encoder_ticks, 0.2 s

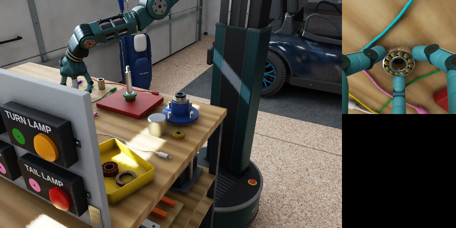R joints 21 47 32 -32 -51 -125, 605 -245 857, 0 0 -100, -49 87 0, 41, tips 0 -29 152, 25 14 152, -25 15 152. Torso joints 745. Base. Camera 1040 665 1308, -63 -61 -49, -70 72 0
2281,2583,2413,1682,1466,621,41,0,-29,152,25,14,152,-25,15,152,745,0,0,2048

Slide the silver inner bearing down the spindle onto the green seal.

2281,2581,2418,1684,1463,619,22,0,-14,146,5,3,142,-5,3,142,745,0,0,2048
